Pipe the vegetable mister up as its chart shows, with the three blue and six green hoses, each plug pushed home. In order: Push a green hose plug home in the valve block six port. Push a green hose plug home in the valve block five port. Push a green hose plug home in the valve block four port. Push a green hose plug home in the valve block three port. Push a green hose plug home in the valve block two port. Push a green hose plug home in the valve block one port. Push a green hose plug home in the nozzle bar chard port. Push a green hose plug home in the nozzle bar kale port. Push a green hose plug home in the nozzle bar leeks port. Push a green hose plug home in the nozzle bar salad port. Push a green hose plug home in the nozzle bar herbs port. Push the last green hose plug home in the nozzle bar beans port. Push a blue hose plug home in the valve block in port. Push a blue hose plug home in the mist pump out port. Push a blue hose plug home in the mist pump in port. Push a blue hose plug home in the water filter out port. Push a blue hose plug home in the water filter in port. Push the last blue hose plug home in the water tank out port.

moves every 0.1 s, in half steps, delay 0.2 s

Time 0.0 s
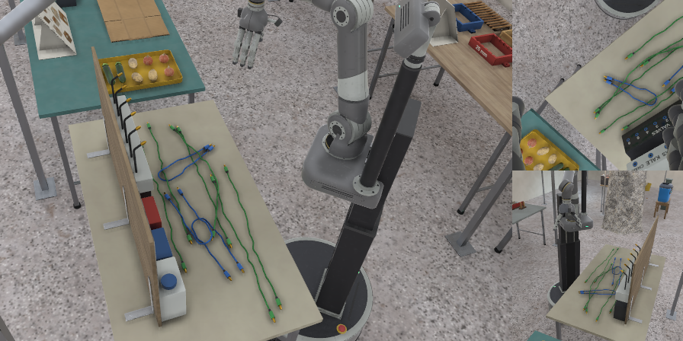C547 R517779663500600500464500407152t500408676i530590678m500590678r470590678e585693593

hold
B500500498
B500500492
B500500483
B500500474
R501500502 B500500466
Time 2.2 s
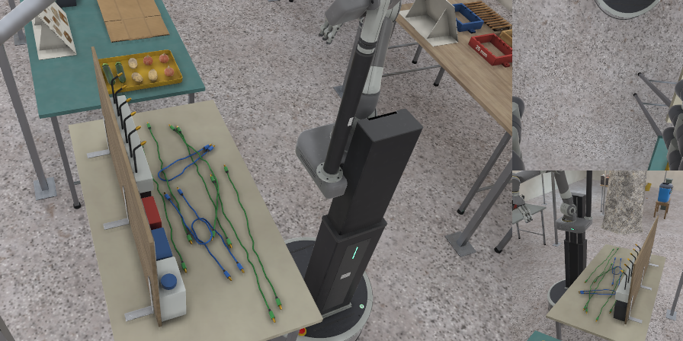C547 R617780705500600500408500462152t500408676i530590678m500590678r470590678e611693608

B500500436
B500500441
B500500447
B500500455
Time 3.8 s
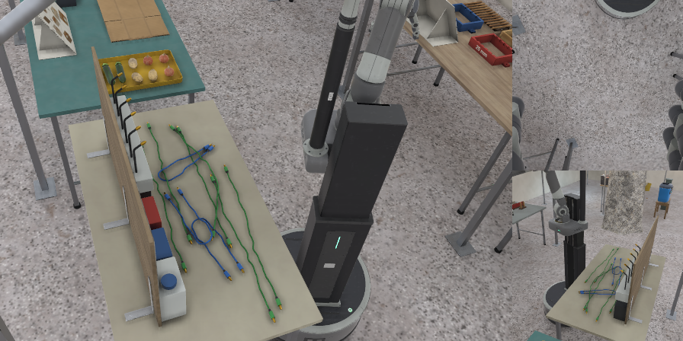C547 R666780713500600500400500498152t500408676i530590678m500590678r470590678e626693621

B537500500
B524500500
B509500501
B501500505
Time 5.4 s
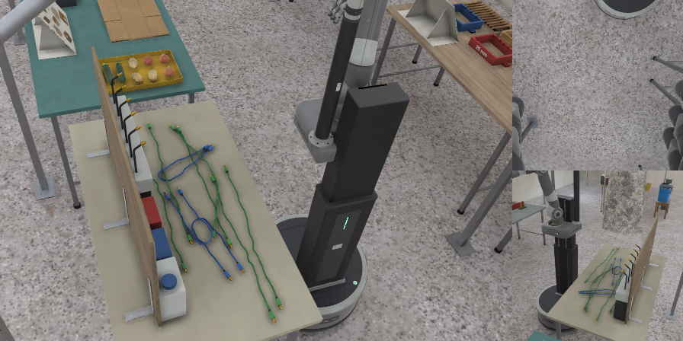C547 R622779743500600500406500467152t500408676i530590678m500590678r470590678e614693646

B500500578
B500500580
R499500498 B500500581
B500500582
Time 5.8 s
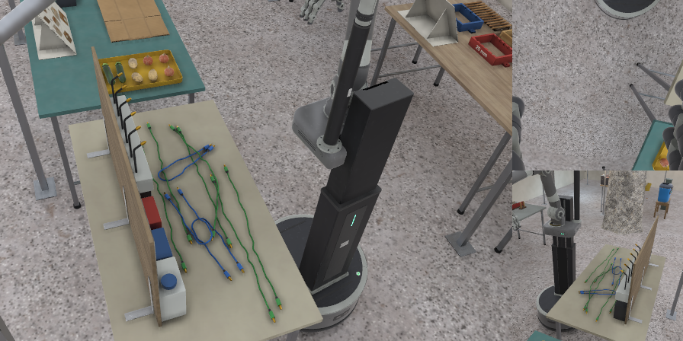C547 R590779741500600500416500446152t500408676i530590678m500590678r470590678e605693645

B500500583
B500500582
B500500580
B500500577
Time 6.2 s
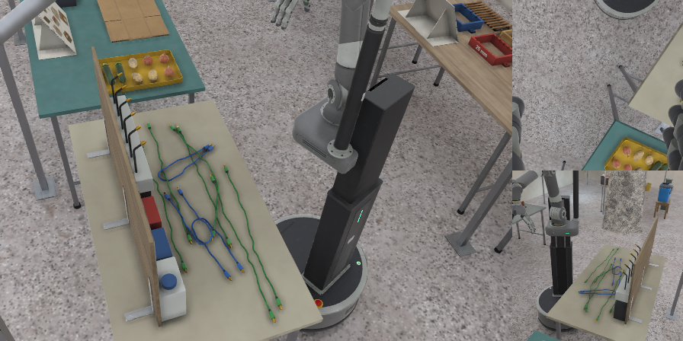C547 R557780730500600500432500426152t500408676i530590678m500590678r470590678e596693641

B500500575
B500500572
B500500568
R501500502 B500500562
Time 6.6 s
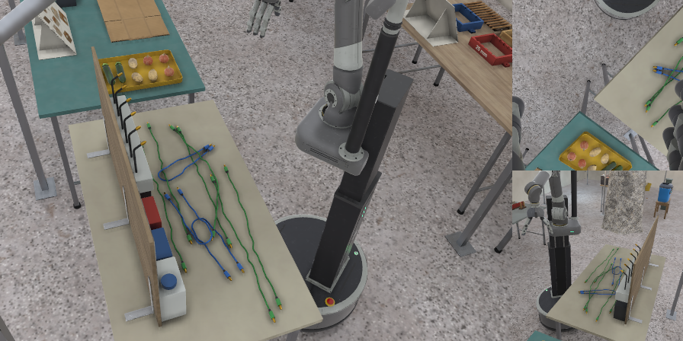C547 R530780713500600500452500412152t500408676i530590678m500590678r470590678e588693635

B500500557
B500500552
B500500546
B500500539
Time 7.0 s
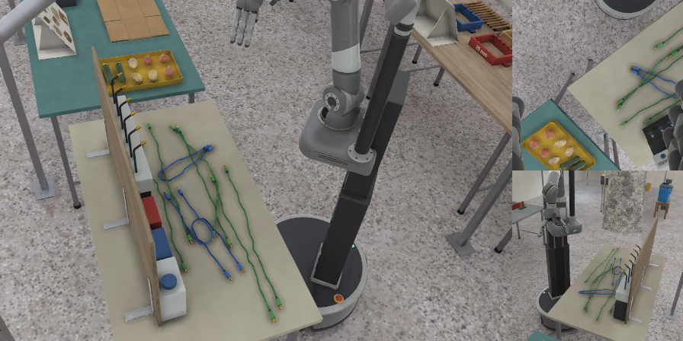C547 R512780695500600500469500405152t500408676i530590678m500590678r470590678e583693630

B500500532
R501500502 B500500525
B500500518
R502500503 B500500511
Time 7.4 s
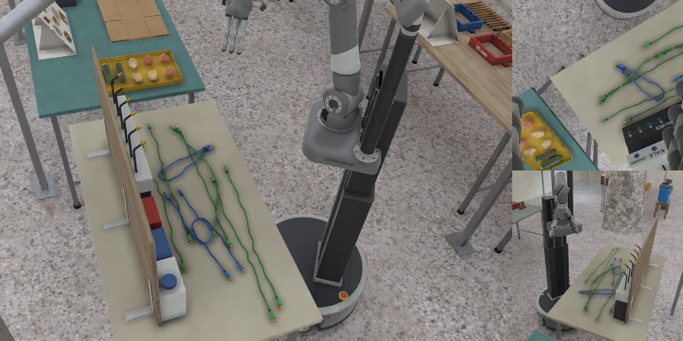C547 R502780683500600500480500402152t500408676i530590678m500590678r470590678e581693625

hold
hold
B500500500
Ri500504499r500504499
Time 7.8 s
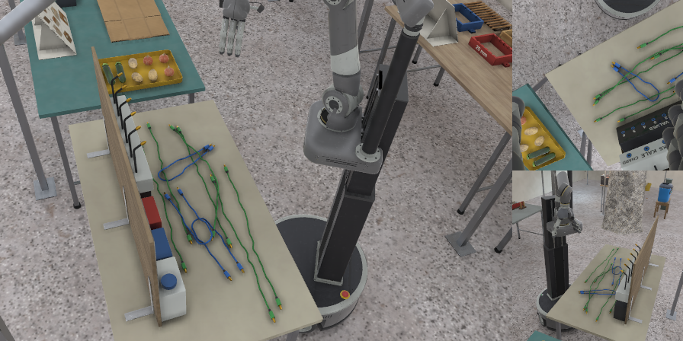C547 R500780680500600500483500402152t500408676i530590678m500590678r470590678e580693624

Ri500514494r500514494
Ri500522488r500522488
Ri500520488r500520488
Ri500516489r500516489
Ri500514489r500514489
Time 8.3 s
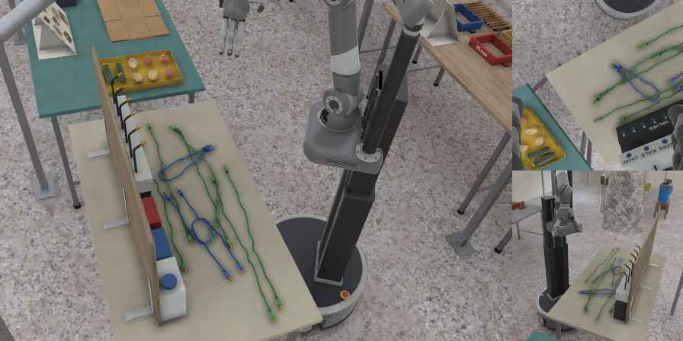C547 R500780680500600500483500401152t500408676i530603673m500590678r470603673e580693624

Ri500510492r500510492
hold
hold
R500504500
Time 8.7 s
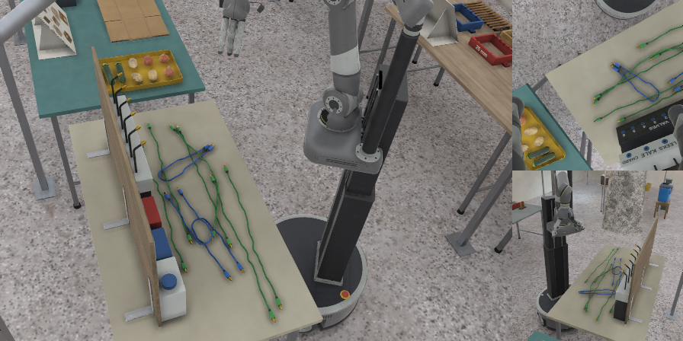C547 R500780680500600500483500402152t500407676i530622659m500590678r470622659e580693624

R500512500e500512500
R500524500e500526500
R500534500e500536500
R500544500e500540500
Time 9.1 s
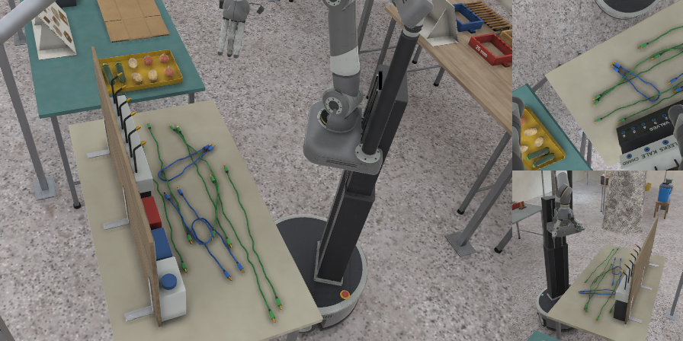C547 R500782680500600500483500402152t500407676i530625657m500590678r470625657e580694624

R500550500e498542501
R500548500e500542500
R500542500e500542500
R502540499e502542499
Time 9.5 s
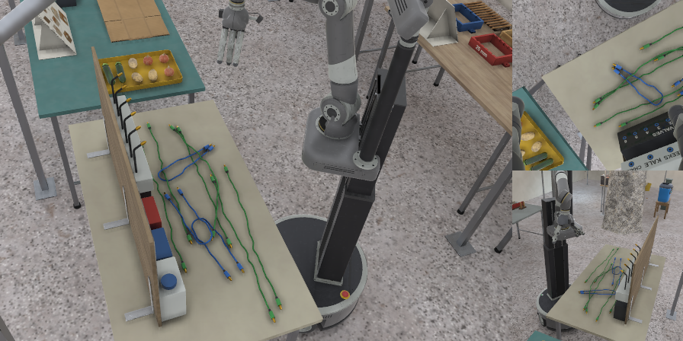C547 R500792680500600500483500402152t500407676i530625657m500590678r470625657e580703624

R502544499e500542500
R500540500e500542500
R498540501e500542500
R500540500e500542500
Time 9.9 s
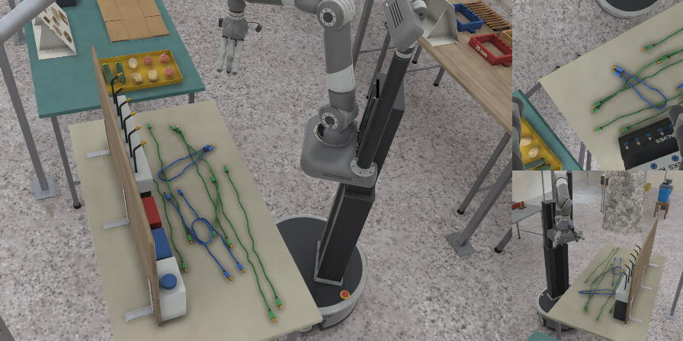C547 R501801680500600500483500402152t500407676i530625657m500590678r470625657e580712624

R502540499e500542500
R500542500e500542500
R500542500e500542500
R500544500e500542500
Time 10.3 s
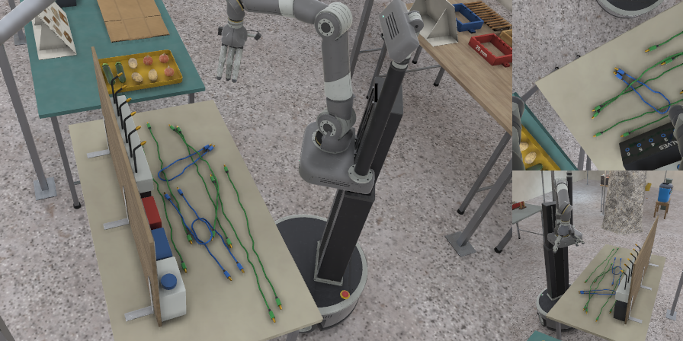C547 R501810680500600500483500401152t500407676i530625657m500590678r470625657e580722624

R500540500e500542500
R500540500e500542500
R500538500e500542500
R500532500e502540499
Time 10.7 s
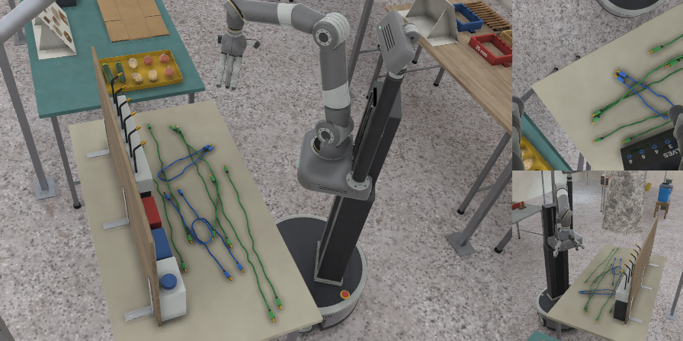C547 R500820680500600500483500402152t500407676i530625657m500590678r470625657e580731624

R500520500e502532499
R500510500
R500502500
hold
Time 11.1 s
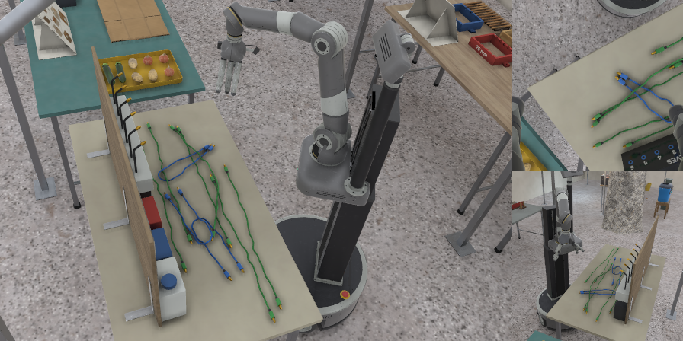C547 R500826680500600500483500402152t500407676i530625657m500590678r470625657e580739624

hold
R501508484t500502500m500498500
R500516467499502498500t500511500m500489500
R499524440499506498500t500512500m500488500
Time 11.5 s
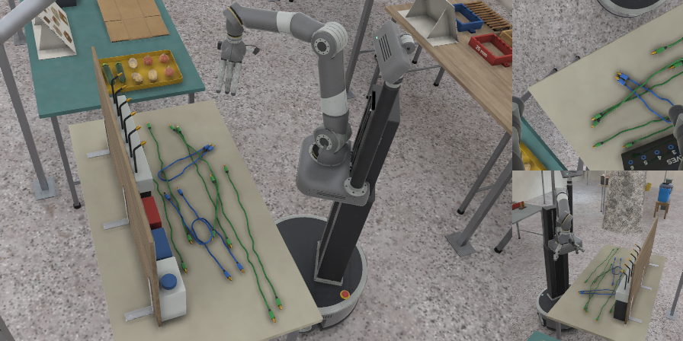C547 R500826680500600500483500402152t500407676i530625657m500590678r470625657e580740624

R499534420498508497500t500510499m500490499
R500538407498508497500t500508499m500490499
R500540404498508497500t500507500m500489500
R501540403498508497500t500507500m500488500
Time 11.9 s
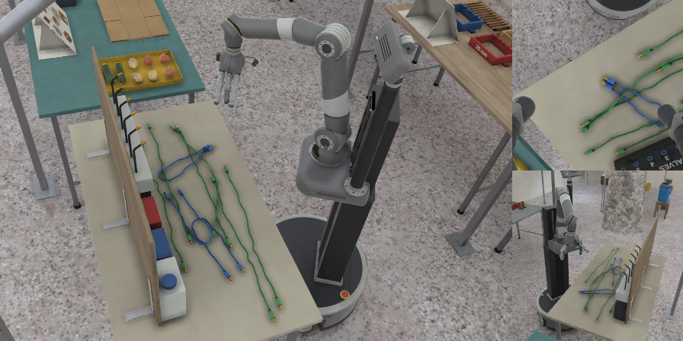C547 R500832665502600499478499402133t500420676i530625657m500576678r470625657e583739620

R500540402496508498500t500507500m500488500
R499540403496508498500t500507500m500488500
R498540406496508498500t500508500m500488500
R500540404495508496500t500508499m500488500
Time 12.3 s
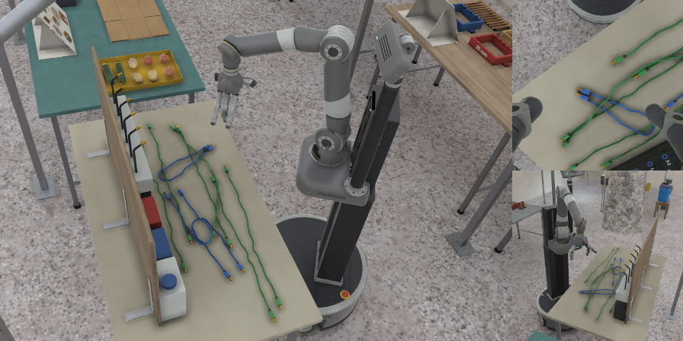C547 R500841644504600497472498404110t500428676i530625657m500562678r470625657e585738616

R500540404495506496500t500509499m500488496
R500540404496506498500t500509500m500488491
R500540404496508498500t500510500m500487484
R500540404496508498500t500510500m500488486
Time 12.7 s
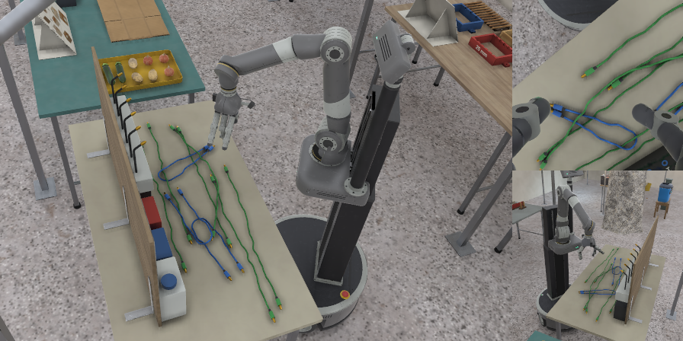C547 R500850622506600494466497406085t500437676i530625657m500546676r470625657e584738614

R498540406496508498500t500510500m500489491
R500540404494508499500t500511494m500490497
R500540404494508499500t500512489m500494499
R500540404496508498500t500512485m500495500
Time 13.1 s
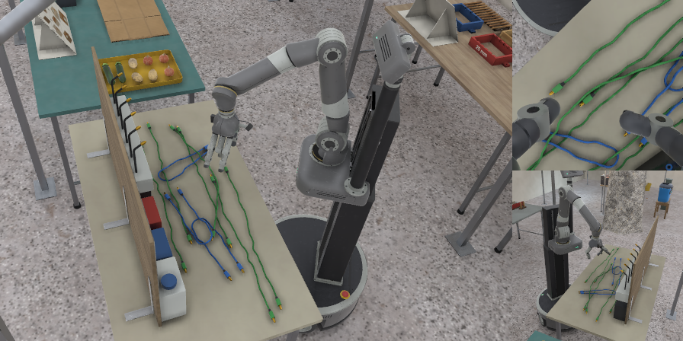C547 R500859601508599492460496409059t500448676i530625657m500531660r470625657e580739612

R500540404496506498500t500513487m500497500
R498540406494506499500t500510492
R500540404494508499500t500507496
R498540406494508499500t500505499
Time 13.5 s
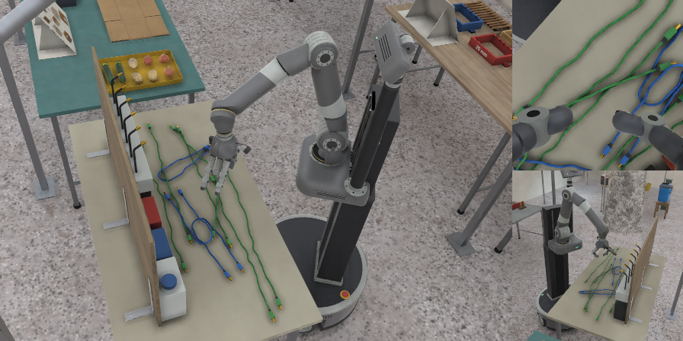C547 R500868579509599489455495411036t500465660i530625657m500524660r470625657e571741610

R498538406494508499500t500505500
R500538404496508501500m500498499
R498540406496508501500t500506499i500498502m500492497r500498502
R497540404494508499500t500501500i500500499m500497499r500500499
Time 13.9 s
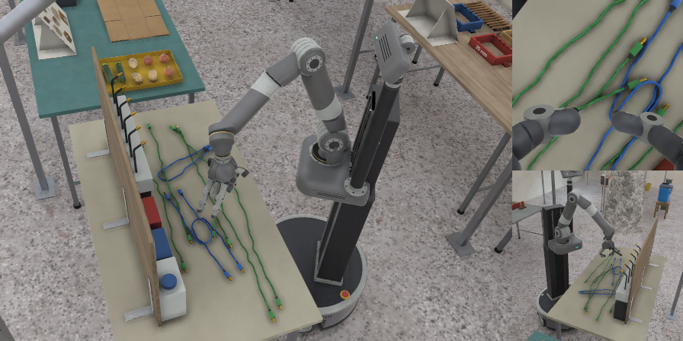C547 R500877558510598486449493414028t500472657i530625657m500524660r470625657e561745606

R498540406494508499500t500505498i500497502m500493497r500497502
R498538406494508499500t500499501i500502498m500505502r500502498
R498538406494508499500t500499501i500503497m500505502r500503497
R497538407496508501500i500503497r500503497
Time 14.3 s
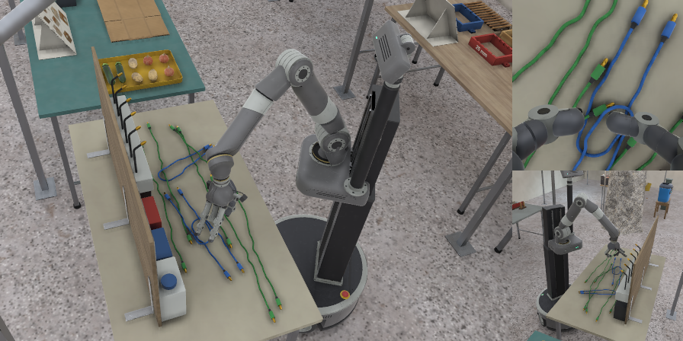C547 R500886537511598483443492418018t500476657i530619662m500518657r470619662e550751597

R497540407496506501500i500505496r500505496
R498538408493506500500i500503497r500503497
R497534417493508500500
R497526437496506501500i500505496r500505496
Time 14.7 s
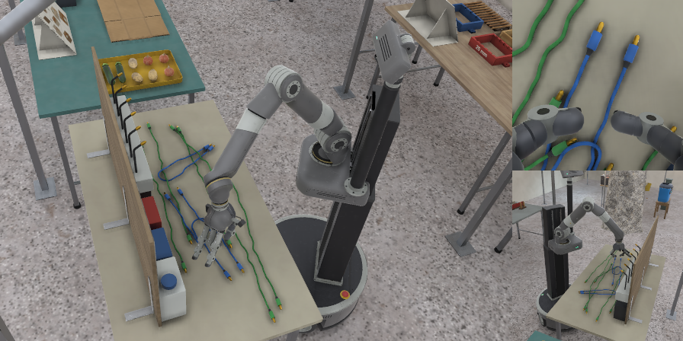C547 R500895516511597480439491421025t500474658i530620662m500523660r470620662e542760586

R497516460i500505496r500505496
R497506482498502501500
Ri500504496r500504496
hold
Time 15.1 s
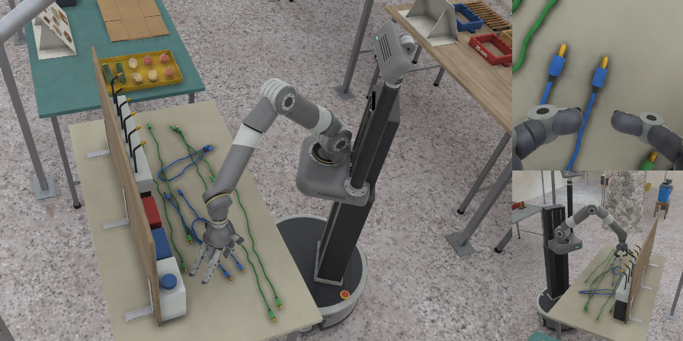C547 R500900503510597478436489424026t500474658i530622660m500523660r470622660e538766577

R500500500
R502502499i500501499r500501499
R505510494
R509518488498500501500
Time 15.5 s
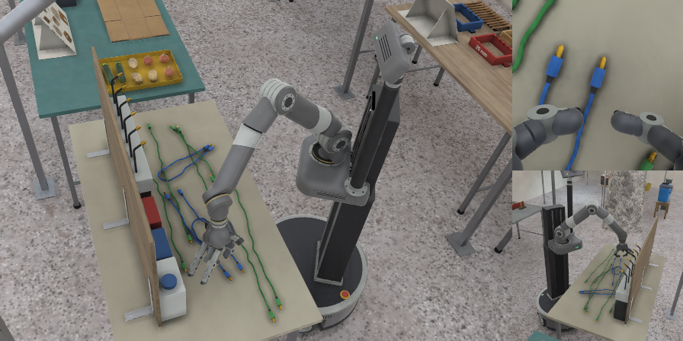C547 R500900503510597477436489424026t500474658i530624657m500523660r470624657e538767577

R515532481498502501500
R520540477
R517542479500502500500
R511536484498502501500
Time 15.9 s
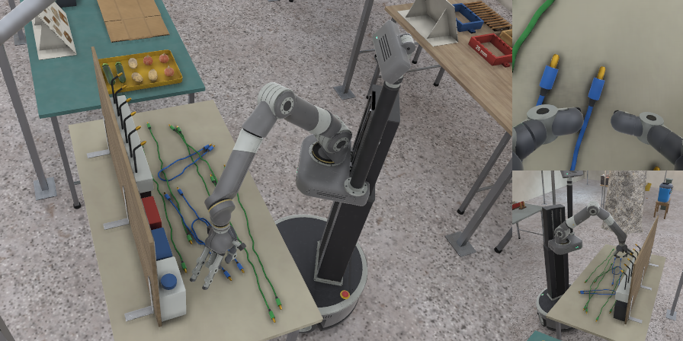C547 R503906500510597476435488425026t500474658i530625657m500523660r470625657e537769575

R507528492
R503522498
R500516500
R498510501
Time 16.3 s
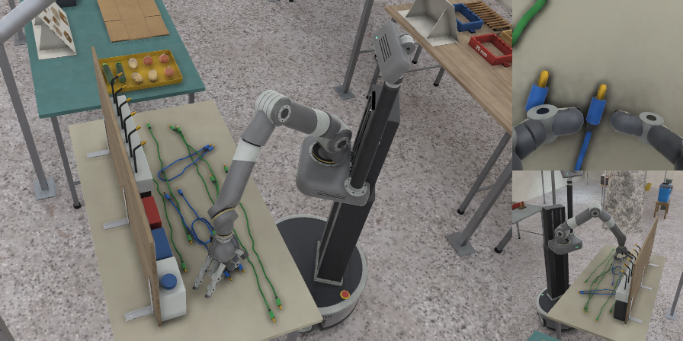C547 R505913497509597476434488425026t500474658i530625657m500523660r470625657e535773570

Rt500504501m500495500
R497508500
hold
Rt500502501m500495500
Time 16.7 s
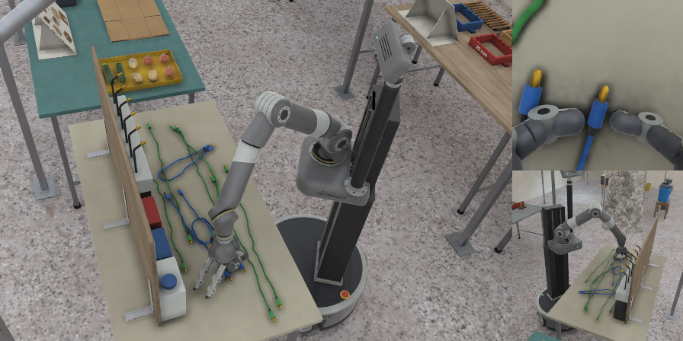C547 R505914497509597476434488426022t500476656i530625657m500521660r470625657e534774570

Rt500502502
Rm500495501
Rt500502502m500495500
Rt500498502m500499500
